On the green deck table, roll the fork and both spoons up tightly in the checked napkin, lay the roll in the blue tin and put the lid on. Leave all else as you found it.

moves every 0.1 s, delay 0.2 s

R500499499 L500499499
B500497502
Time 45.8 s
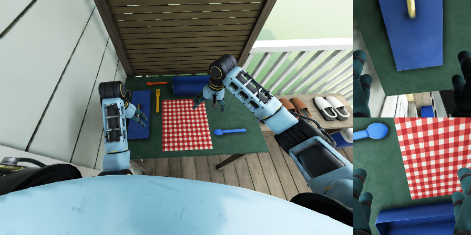C561 R537634338500600500401500511112t519434631i519566631m481566631r481434631e584589279 L444646325500600500599500489112t519566631i519434631m481434631r481566631e452615252 E506561

B501488507
B503475514
B505463520
R506501499 B506454526
L504499499 B507448530
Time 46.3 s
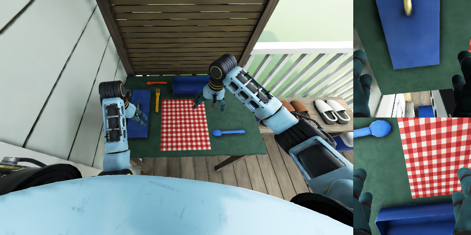C561 R538633338501600500401501511112t519434631i519566631m481566631r481434631e585589278 L446647325501600500599499489112t519566631i519434631m481434631r481566631e453615253 E506561

B508443532
B508442533
B507443532
B507447530
B506454526
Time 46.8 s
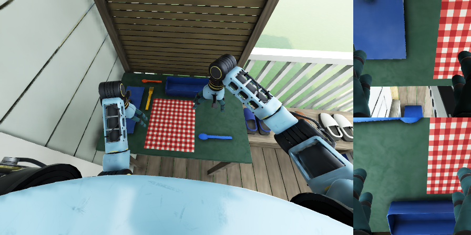C561 R537634338500600500401500511112t519434631i519566631m481566631r481434631e581589278 L444646325500600500599500489112t519566631i519434631m481434631r481566631e449615253 E506561

B505463521
B503473515
B502485509
hold
hold
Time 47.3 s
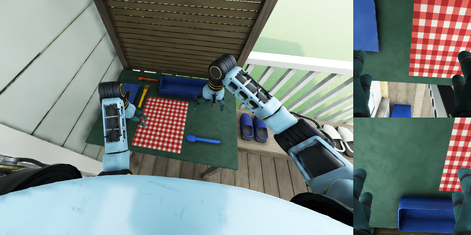C561 R536634338499600500401500511112t519434631i519566631m481566631r481434631e582589279 L444646325500600500599500489112t519566631i519434631m481434631r481566631e450615252 E506561

hold
hold
hold
hold
R500499499 L500499499
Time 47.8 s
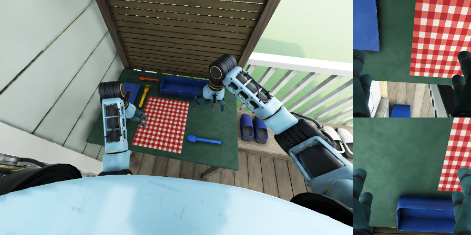C561 R537633338500600500401500511112t519434631i519566631m481566631r481434631e585589279 L445646325500600500599500489112t519566631i519434631m481434631r481566631e452615252 E506561

Re500503502 Le500504503
L499500499
hold
hold
hold
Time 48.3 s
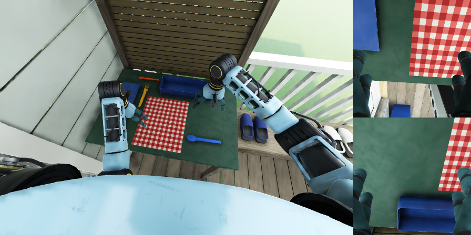C561 R537632338500600500401500511112t519434631i519566631m481566631r481434631e584589279 L444645325500600500599500489112t519566631i519434631m481434631r481566631e452615252 E506561

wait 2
L502499501501501500500
L512497512502504498500e497501510
L530494529505511496500e493499522
L553491548508519493500e487495537
L574488561510525492500e481489552
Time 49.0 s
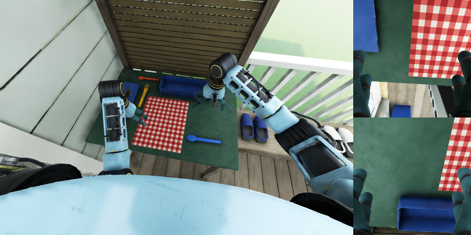C561 R537632338500600500401500511112t519434631i519566631m481566631r481434631e584589279 L446645326500600500599500488112t519566631i519434631m481434631r481566631e452615253 E506561

L585489564509529492500e476480564
L580494558505528494500e471470572
L559503550500522497500e467459574
L524511544495511501500e463449571
L483515544493498505500e461442564
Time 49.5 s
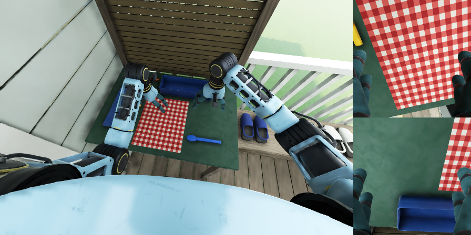C561 R537632338500600500401500511112t519434631i519566631m481566631r481434631e584588279 L473641348510599508590495456112t519566631i519434631m481434631r481566631e445610274 E506561

L445512546492485507500e461438554
L419504547494476507500e464440542
L410495544497471505500e468446531
L417488536500473504500e475456521
L439487524502479503500e482469512
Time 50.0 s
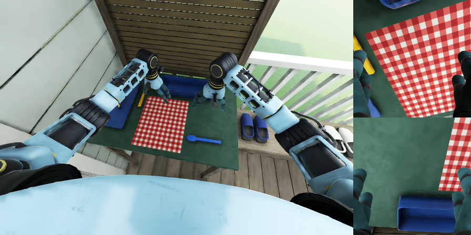C561 R537632338500600500401500511112t519434631i519566631m481566631r481434631e584589279 L473646364505600500588496454112t519566631i519434631m481434631r481566631e431588298 E506561

L464490513
L484495505501494501500
hold
hold
hold
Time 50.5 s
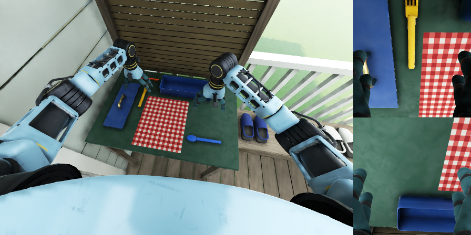C561 R537632338500600500401500511112t519434631i519566631m481566631r481434631e585589279 L447643376500600500598500481112t519566631i519434631m481434631r481566631e424576303 E506561

hold
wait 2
L500498497
hold
L500498497
hold
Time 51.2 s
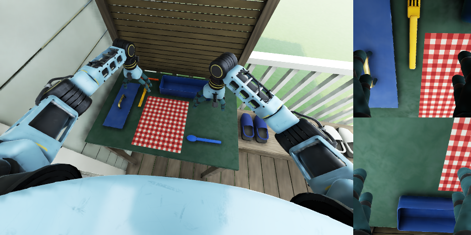C561 R537632338500600500401500511112t519434631i519566631m481566631r481434631e585589279 L446643376500600500598500482112t519566631i519434631m481434631r481566631e423576303 E506561

hold
hold
R500502496500496500500t500511500i500490500m500490500r500510500 Lt500489500i500511500m500511500r500489500
R500504493500492500500t500512500i500488500m500488500r500512500 Lt500488500i500512500m500512500r500488500
R500509488500485500500t500511500i500489500m500489500r500511500 Lt500489500i500511500m500511500r500488500
R499512483500478500500t500510499i500490499m500490499r500510499 Lt500489499i500510499m500510499r500489499
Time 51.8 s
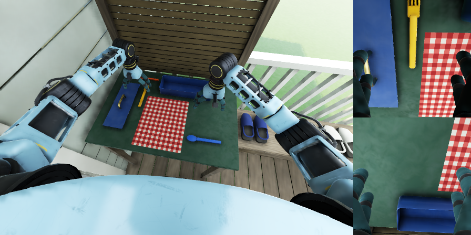C561 R537632338500600500400500509106t519439632i519562632m481562632r481438632e585589279 L446642376500600500598500482106t519561632i519438632m481438632r481562632e423576303 E506561

R498516479500473500500t500511500i500489500m500489500r500511500 Lt500489500i500511500m500511500r500489500
R498518477500470500500t500511500i500489500m500489500r500511500 Lt500489500i500511500m500511500r500489500
R498518477500468500500t500512500i500488500m500488500r500511500 Lt500488500i500512500m500512500r500488500
R499518476500468500500t500512500i500489500m500489500r500511500 Lt500488500i500511500m500511500r500488500
R498519476500467500500t500511500i500489500m500489500r500511500 Lt500488500i500511500m500511500r500488500
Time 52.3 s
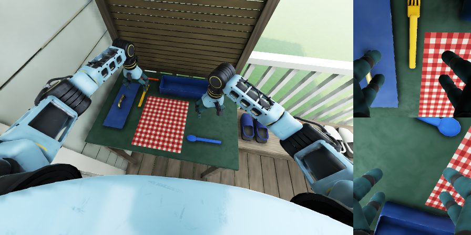C561 R536638331500600500403500477073t519456631i519545631m481545631r481455631e588590276 L446642376500600500598500482073t519544631i519455631m481455631r481545631e423576303 E506561

R499519476500468500500t500512500i500489500m500489500r500512500 Lt500488500i500512500m500512500r500488500
R498519476500468500500t500511500i500488500m500488500r500512500 Lt500489500i500512500m500512500r500488500
R498518476500468501500t500505500i500489500m500489500r500511500 Lt500495500i500511500m500511500r500495500
R498518475499467500500t500504500i500494500m500494500r500506500 Lt500496500i500505500m500505500r500494500
R499519476499467500500i500498499m500498499r500502499 Lt500497499i500503499m500503499r500496499
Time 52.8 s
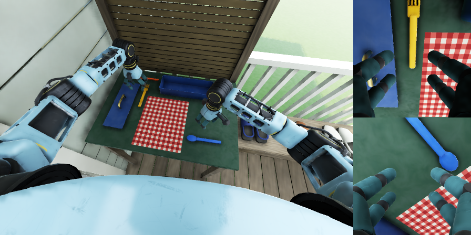C561 R535645322500600501422501437040t519474631i519530632m481530632r481470632e592591271 L446642376500600500598500482039t519526631i519471631m481471631r481528631e423576303 E506561

R498519476500467500500t500507499i500493498m500493498r500507498 Lt500491498i500511497m500511497r500487497
R498519476500468500500t500501500i500498500m500498500r500502500 Lt500497499i500505499m500505499r500496499
R498518476500469501500 Lt500502500i500500501m500500501r500500501
R498517478500471500500 Lt500504501i500496501m500496501r500504501
R499514482500476500500 Lt500503501m500497501
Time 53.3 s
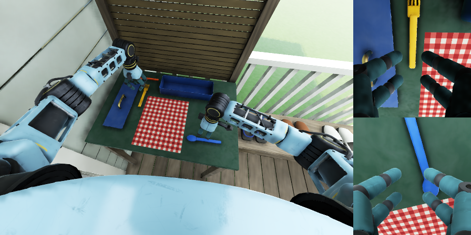C561 R534653313500600500458500409028t519478631i519523631m481523631r481477631e596591268 L446642376500600500598500482023t519519630i519480630m481480630r481520630e423576303 E506561

R499510486500482500500
R500505491500489500500
hold
hold
R500500499
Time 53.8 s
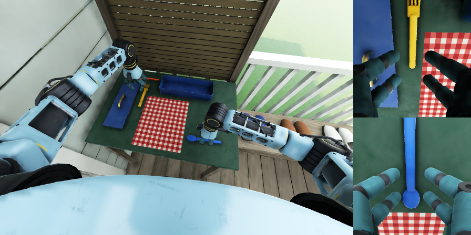C561 R534658307500600500485500401031t519477631i519524631m481524631r481476631e598591266 L446642376500600500598500482031t519523631i519476631m481477631r481523631e423576303 E506561

hold
hold
hold
hold
R500499498
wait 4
R500499499
Re500503501 L500498498e500502501
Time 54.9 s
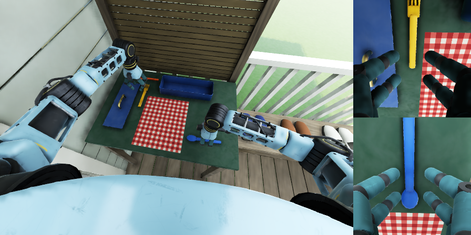C561 R534658307500600500486500401031t519477631i519524631m481524631r481476631e598591266 L446642376500600500598500482031t519523631i519476631m481477631r481523631e423576303 E506561

Re500505502 Le499505501
Re501508502 Le498508501
Re502510503 Le497510501
R500499499e502512503 Le497511501
Re502514504 Le497513502
Re502516504 Le497515502
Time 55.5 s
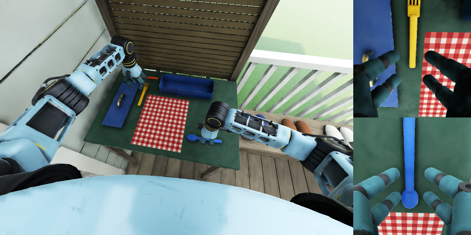C561 R534654307500600500485500401031t519477631i519524631m481524631r481476631e599590266 L446639376500600500598500482031t519523631i519476631m481477631r481523631e422575303 E506561

Re502518505 Le496517502
Re502520505 Le496518503
Re502521505 Le497518503
Re502520506 Le498518503
Re501520506 Le498518503
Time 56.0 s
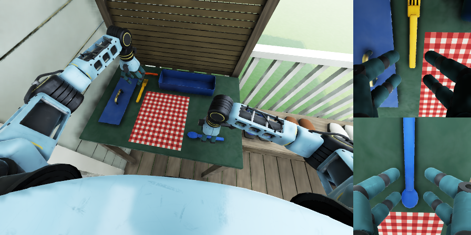C561 R534645307500600501485501401031t519477631i519524631m481524631r481476631e600587268 L446629376500600500598500482031t519523631i519476631m481477631r481523631e419572304 E506561

Re501520506 Le499518503
Re501520507 Le500517503
Re500520507 Le500517504
Re500521507 Le501517504
Re499521507 Le501517504
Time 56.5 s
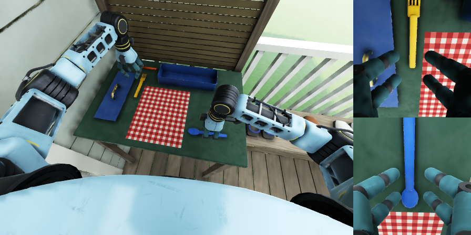C561 R534634307500600501486501401031t519477631i519524631m481524631r481476631e601584270 L446618376500600500598500482031t519523631i519476631m481477631r481523631e418568305 E506561

Re499520507 Le502517504
Re499518507 Le502515504
R500500499e499515506 L500500499e502513503
Re499513505 Le502510503
hold
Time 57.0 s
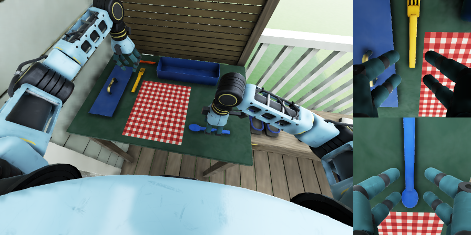C561 R534623307500600501486501401031t519477631i519524631m481524631r481476631e601581272 L446607376500600500598500482031t519523631i519476631m481477631r481523631e417564306 E506561

Re499508503 Le502506502
R500501499
hold
hold
hold
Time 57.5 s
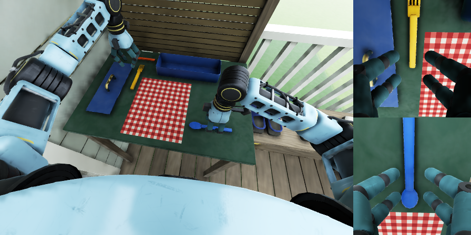C561 R534618307500600500486500401031t519477631i519524631m481524631r481476631e601580274 L446603376500600500598500482031t519523631i519476631m481477631r481523631e417562306 E506561

Rt500503500i500497500m500497500r500503500
R501501500t500504499i500494499m500494499r500506499
R501503501t500502500i500498500m500498500r500502500e501497501
R502505501499501500500i500499500m500499500r500501500e502496501
R502507502e503495501
R503507502e503494501
R502507501500501500500
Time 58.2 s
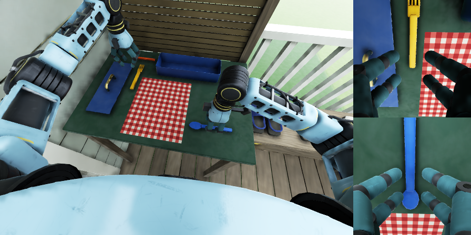C561 R534619307500600500485500401025t519479631i519520631m481520631r481480631e601579274 L446602376500600500598500482031t519523631i519476631m481477631r481523631e417562306 E506561

R501507500
R500507500
R500507499
R500507499
R500508499
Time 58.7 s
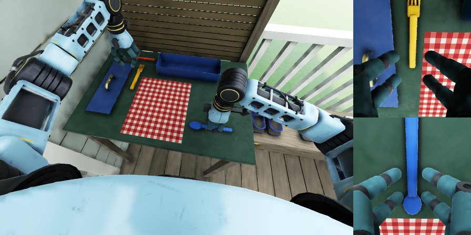C561 R535622308500600500484500401025t519479631i519521631m481521631r481480631e602578274 L446603376500600500598500482031t519523631i519476631m481477631r481523631e417563306 E506561

R500507499
R500507499
R500506499
R500505499
R500504499
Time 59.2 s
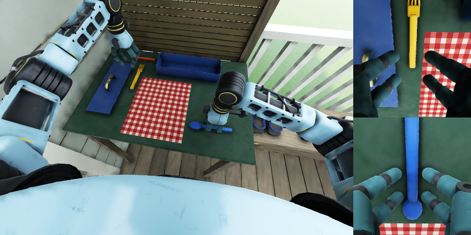C561 R535625308500600500484500401025t519479631i519521631m481521631r481480631e602579273 L446603376500600500598500482031t519523631i519476631m481477631r481523631e417563306 E506561

R501504499
R501504499
R500504499
R500505499
R500505499
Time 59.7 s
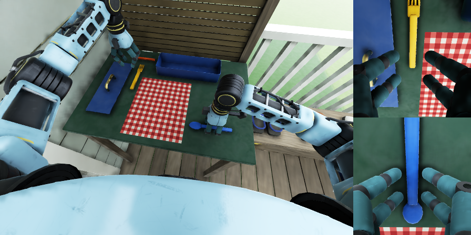C561 R535627308500600500484500401025t519479631i519521631m481521631r481480631e602580273 L446603376500600500598500482031t519523631i519476631m481477631r481523631e417563306 E506561

R500505499
R500504499
R500499499
hold
hold
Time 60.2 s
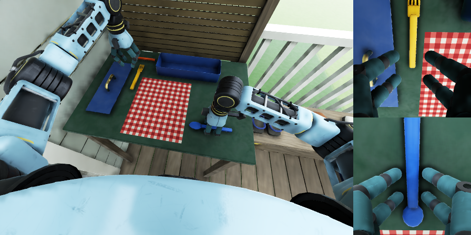C561 R535628308500600500484500401025t519479631i519520631m481520631r481480631e602580272 L446603376500600500598500482031t519523631i519476631m481477631r481523631e417563307 E506561

hold
hold
hold
R500500499t500505500i500495500m500495500r500505500
hold
Rt500506500i500495500m500495500r500505500
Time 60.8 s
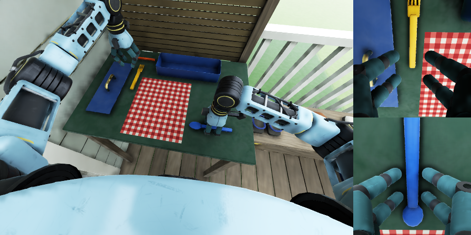C561 R535628308500600500484500401025t519479631i519520631m481520631r481479631e602580272 L446603376500600500598500482031t519523631i519476631m481477631r481523631e417563306 E506561

Rt500506500i500495500m500495500r500505500
Rt500506500i500495500m500495500r500505500
Rt500501500i500499500m500495500r500505500
Rt500504498i500493497m500493497r500506497
Rt500510495i500483493m500484493r500515493
Rt500516492i500476488m500477488r500523488
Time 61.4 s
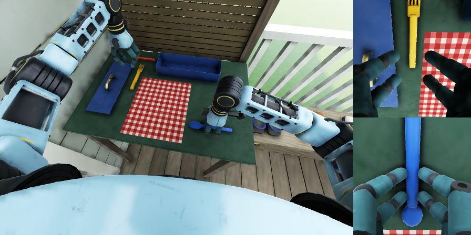C561 R534628308500600500484500401014t519486632i519516632m481515632r481485632e602580272 L446603376500600500598500482031t519523631i519476631m481477631r481523631e417563306 E506561

Ri500476488m500477488r500524488
Rt500515493m500477488
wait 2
R499495499
R497490500
R488484503
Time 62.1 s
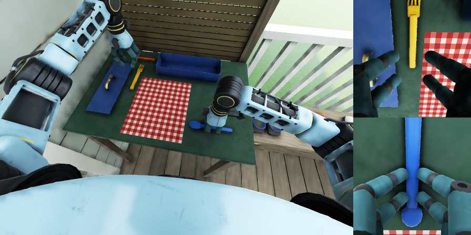C561 R534628308500600500484500401010t519488630i519514631m481513631r481487631e602580272 L446603376500600500598500482031t519523631i519476631m481477631r481523631e417563306 E506561

R477481507
R464481511
R453483515e461490535
R447486517e455488536
R444489517
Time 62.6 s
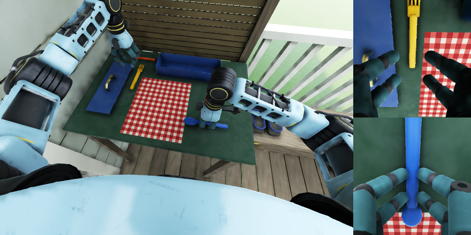C561 R527622311500600499484499401010t519488630i519514631m481513631r481487631e596580278 L446603376500600500598500482031t519523631i519476631m481477631r481523631e417563306 E506561

R444492517
R443495517
R443499517
R443502517
R444506518
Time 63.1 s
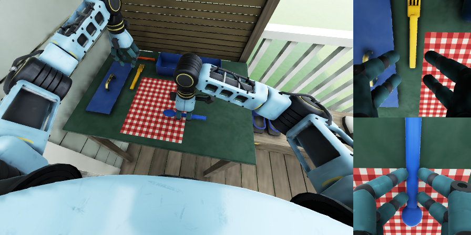C561 R505619318501600499484499401010t519488630i519514631m481513631r481487631e577576290 L446602376500600500598500482031t519523631i519476631m481477631r481523631e417562306 E506561

R445509517
R452511515
R460513512
R474515508
R486516504
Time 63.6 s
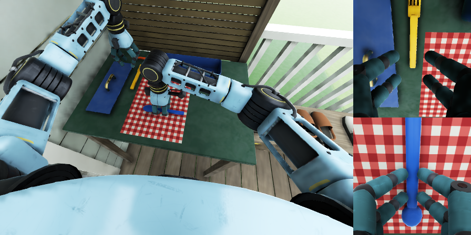C561 R483622325501600499484499401010t519488630i519514631m481513631r481487631e554573294 L446602376500600500598500482031t519523631i519476631m481477631r481523631e418562306 E506561

R495514501
R499511500t500511496i500481491m500482491r500517492
Rt500504499i500493498m500494498r500506498
Rt500499500i500501500m500501500r500499500
R501501499t500497500i500503500m500503500r500497500
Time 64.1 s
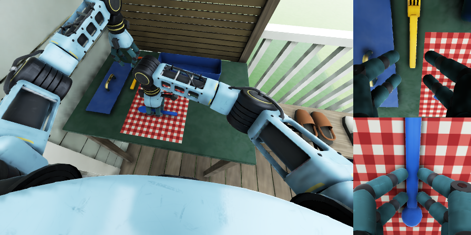C561 R478627327500600499484499401010t519487631i519514631m481513631r481487631e546574293 L446602376500600500598500482031t519523631i519476631m481477631r481523631e418562306 E506561

Rt500495500i500505500m500505500r500495500
R501500499t500494500i500506500m500506500r500494500
Ri500504500
Rm500503500r500497500
Rm500501500r500499500
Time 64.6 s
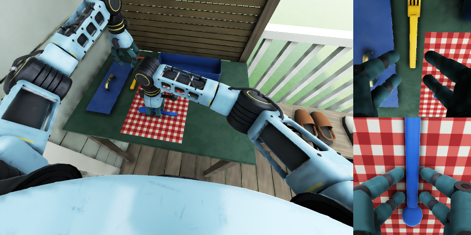C561 R478628327500600500484500401022t519481631i519520631m481519631r481481631e546574293 L446602376500600500598500482031t519523631i519476631m481477631r481523631e418562306 E506561

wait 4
R502499499
hold
hold
hold
R501495498 L501506500
R502490497500501500500t500494500i500505500m500505500r500495500 L501515501
R507483494500506500500 L502529503
